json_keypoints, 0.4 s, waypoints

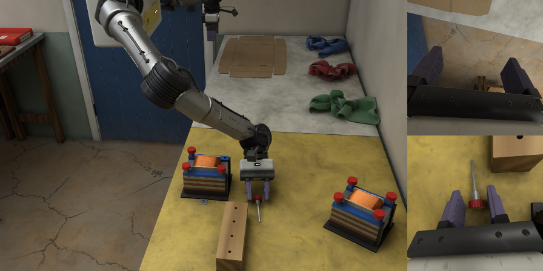R 490 -555 25, 8 -76 -64, -99 -10 0, 37. L 263 364 179, 0 0 -100, 0 -100 0, 94. Base. Camera 488 -1437 793, -13 83 -54, 99 13 -4
{"right": {"points": [480.4, -463.5, 102.5, 518.2, -551.8, 25.2, 461.7, -557.6, 25.0]}, "left": {"points": [263.0, 364.5, 298.7, 262.9, 307.5, 178.7, 262.8, 421.5, 178.7]}, "base": [0.0, 0.0, 0.000]}

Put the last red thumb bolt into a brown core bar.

{"right": {"points": [480.4, -463.7, 101.3, 499.8, -554.0, 24.0, 479.9, -556.0, 23.9]}, "left": {"points": [263.0, 364.5, 298.7, 262.9, 307.4, 178.7, 262.8, 421.4, 178.7]}}
